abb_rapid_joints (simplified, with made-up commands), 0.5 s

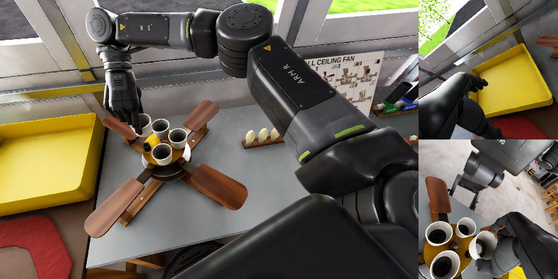R joints 99 9 -103 56 -43 101 67, 456 -28 269, 0 -1 -100, -95 32 0, 33, tips 15 14 124, 15 79 125, 6 45 63, -10 42 56, -22 42 51. L joints 117 77 -105 116 77 -69 42, 447 353 324, 0 0 -100, -100 0 0, 96, tips 15 12 123, 21 -106 124, 4 -106 125, -13 -107 122, -28 -104 102. Torso joints 357. Base. Head -28 52. Camera 62 -32 642, 54 -29 -79, -47 -88 1
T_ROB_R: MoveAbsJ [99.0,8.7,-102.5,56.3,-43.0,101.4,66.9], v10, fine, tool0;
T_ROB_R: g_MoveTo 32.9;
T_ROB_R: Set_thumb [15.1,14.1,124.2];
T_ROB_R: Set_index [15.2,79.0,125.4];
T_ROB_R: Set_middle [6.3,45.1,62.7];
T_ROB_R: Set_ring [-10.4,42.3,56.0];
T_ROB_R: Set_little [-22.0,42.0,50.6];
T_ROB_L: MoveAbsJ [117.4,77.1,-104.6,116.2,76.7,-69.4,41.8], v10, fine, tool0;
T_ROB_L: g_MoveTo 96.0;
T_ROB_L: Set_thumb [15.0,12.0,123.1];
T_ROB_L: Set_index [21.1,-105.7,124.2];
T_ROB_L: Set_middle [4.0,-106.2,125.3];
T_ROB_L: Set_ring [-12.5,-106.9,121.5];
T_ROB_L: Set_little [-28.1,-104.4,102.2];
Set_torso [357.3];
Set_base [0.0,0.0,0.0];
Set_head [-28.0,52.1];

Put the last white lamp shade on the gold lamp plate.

T_ROB_R: MoveAbsJ [94.2,6.4,-103.9,54.7,-45.8,97.8,64.1], v150, fine, tool0;
T_ROB_R: g_MoveTo 17.7;
T_ROB_R: Set_thumb [16.2,29.8,122.2];
T_ROB_R: Set_index [16.9,64.2,123.4];
T_ROB_R: Set_middle [6.3,44.3,63.2];
T_ROB_R: Set_ring [-10.6,42.5,55.8];
T_ROB_R: Set_little [-21.6,42.0,50.6];
Set_base [-0.1,-0.1,0.0];
Set_head [-27.9,52.0];
